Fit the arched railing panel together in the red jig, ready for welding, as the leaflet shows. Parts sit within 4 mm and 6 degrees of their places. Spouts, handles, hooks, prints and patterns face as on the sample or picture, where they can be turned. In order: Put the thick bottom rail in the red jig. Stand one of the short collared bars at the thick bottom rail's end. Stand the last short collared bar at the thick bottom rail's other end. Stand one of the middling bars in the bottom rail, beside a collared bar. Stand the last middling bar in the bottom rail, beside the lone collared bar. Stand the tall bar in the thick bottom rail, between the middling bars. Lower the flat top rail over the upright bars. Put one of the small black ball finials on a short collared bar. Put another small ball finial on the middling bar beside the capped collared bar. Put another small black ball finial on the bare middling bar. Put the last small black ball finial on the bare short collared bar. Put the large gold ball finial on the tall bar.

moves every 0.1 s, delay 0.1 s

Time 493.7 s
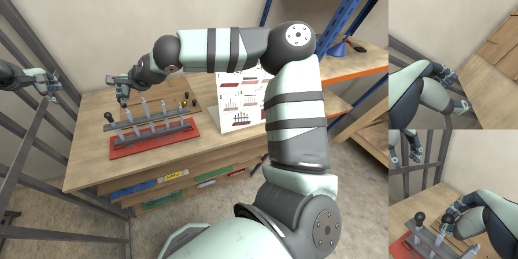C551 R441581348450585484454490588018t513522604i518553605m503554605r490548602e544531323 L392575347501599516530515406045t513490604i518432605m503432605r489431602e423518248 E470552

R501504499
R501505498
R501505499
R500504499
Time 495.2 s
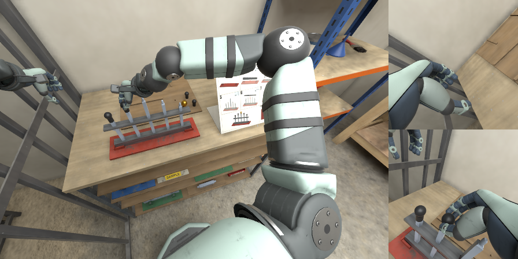C551 R441587348450585484454490588019t513522604i518554606m503554605r490548602e544533324 L392575347501599516530515406045t513490604i518432605m503432605r489431602e423518249 E470552

hold
Rt500500499i500501500m500502500r500502500
Rt500499500i500501500m500502500r500502500
Rt500495500i500505500m500505500r500506500
R500498499t500492501i500510500m500509500r500509500
R501496499r500513500
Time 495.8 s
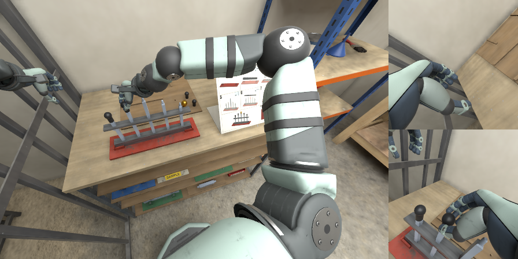C551 R442587348450585484454490588025t513520604i518557606m503557605r490551602e544533324 L392575347501599516530515406045t513490604i518432605m503432605r489431602e423518248 E470552

R502493499t500497501i500505500
R503488500t500499500r500507500
R504484501t500501500i500499500m501500500r500502500
R505482507500502499500r500501500e501497498
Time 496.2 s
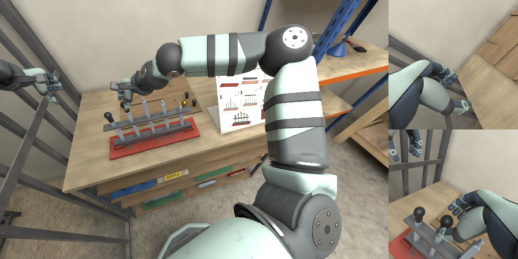C551 R442584348450585484454490588039t513513605i518565606m503565605r490564602e545532323 L392575347501599515530515406045t513490604i518432605m503432605r489431602e423518248 E470552

R506481514500505498500
R508485523500509498500
R511491531500512497500m499500500
R516498537500514496500
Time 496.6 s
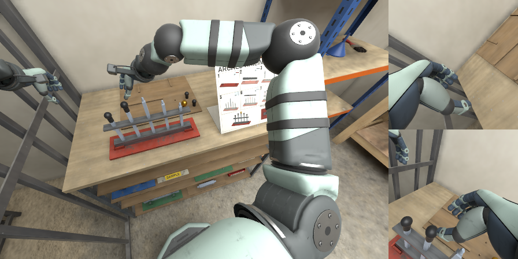C551 R445577355451586487461491592037t513514605i518564606m504564605r490565602e545530322 L392575347501599516530515406045t513490604i518432605m503432605r489431602e423518248 E470552

R520504540500515496500
R523511538500516496500
R526517535500515496500
R528520533500514496500
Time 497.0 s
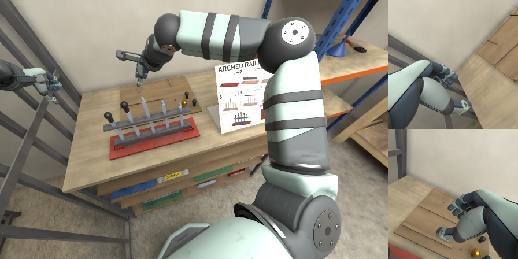C551 R453579372455589498482494598037t513514605i518564606m503564605r490565602e542529322 L392575347501599516530515406045t513490604i518432605m503432605r489431602e423518248 E470552

R529523531500513497500
R528525530500512497500
R528526529500511497500e500517510
R528526529500510498500
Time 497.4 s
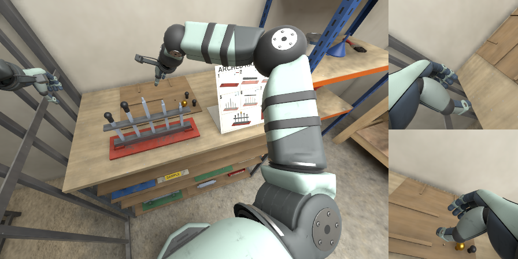C551 R466589387460591506502495600037t513514605i518564606m503564605r490565602e542534324 L392575347501599516530515406045t513490604i518432605m503432605r489431602e423518248 E470552

R528527529500509498500
R527526529500509497500
R527526529500508498500
R526526530500508498500
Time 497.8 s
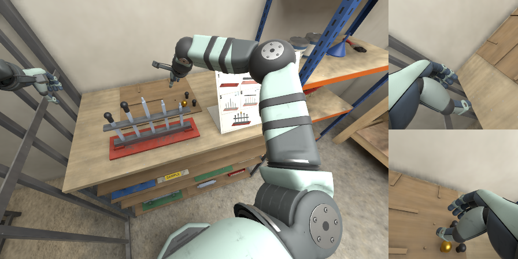C551 R479601401465593511516495599037t513514605i518564606m503564605r490565602e542541328 L392575347501599515530515406045t513490604i518432605m503432605r489431602e423518248 E470552

R525526530500508498500
R522523527500506498500
R518520522500505499500
R513514515501504499500
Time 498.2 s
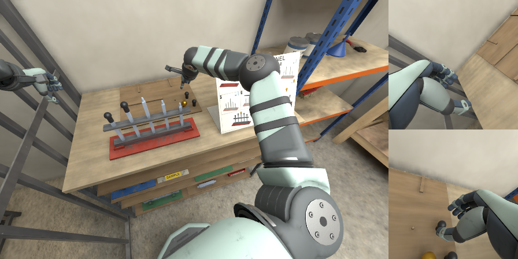C551 R490613414469594514527495596037t513514605i518564606m503564605r490565602e539549331 L392575347501599515530515406045t513490604i518432605m503432605r489431602e423517248 E470552

R508507509
R504502503500501500500
hold
R500499498
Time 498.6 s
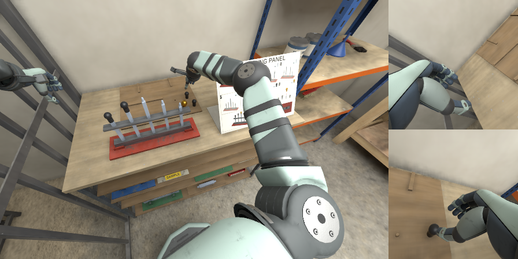C551 R494617420470594515530494595037t513514605i518564606m503564605r490565602e537554332 L392575347501599515530515406045t513490604i518432605m503432605r489431602e423517248 E470552

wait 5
R500499498
hold
hold
R500503498
R499507498
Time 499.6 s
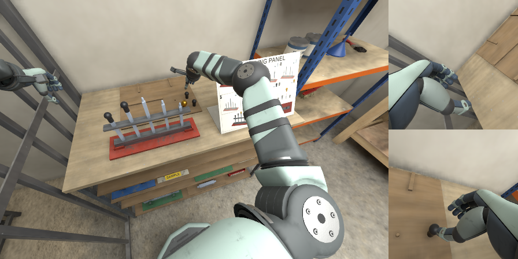C551 R494618420470594515531494595037t513514605i518564606m503564605r490565602e537554332 L392575347501599515530515406045t513490604i518432605m503432605r489431602e423517248 E470552

R498513499
R498518500
R498521500
R498521499
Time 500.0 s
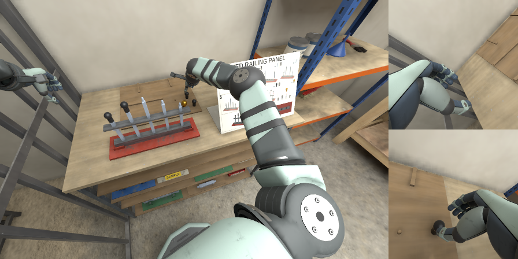C551 R493625420470594515531494595037t513514605i518564606m503564605r490565602e536557333 L392575347501599515530515406045t513490604i518432605m503432605r489431602e423517248 E470552

R499517499
R499511499t500502500i500497500m500498500r500498500
R500506498t500506500i500493500m500495500r500495500
R500503498m500494500r500495500
